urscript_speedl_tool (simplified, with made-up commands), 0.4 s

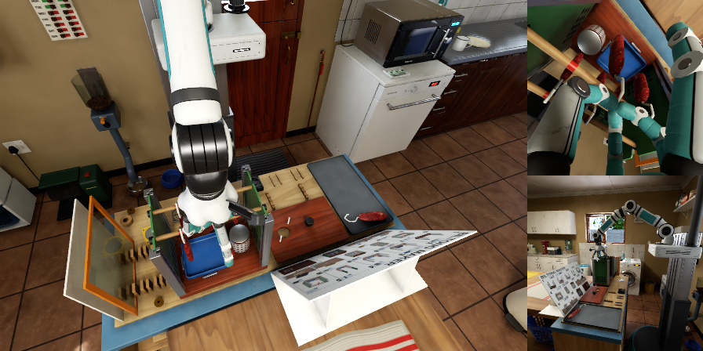R -94 484 278, -9 99 12, -98 -7 -19, 1, tips 0 -8 132, 90 -29 144, 5 6 132, -5 7 132, -89 -29 145. Base. Camera 757, 3 76 65, 100 -4 0

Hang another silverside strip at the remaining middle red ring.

speedl(in_tool([0.000, 0.000, 0.000, 0.00, 0.00, 0.00]), a=5)
rq_move(252)
set_thumb([0.000, -0.009, 0.005])
set_index([0.000, 0.000, 0.000])
set_middle([0.006, 0.008, 0.006])
set_ring([-0.006, 0.010, 0.005])
set_little([0.000, 0.000, 0.000])
set_base([0.000, 0.000, 0.000])
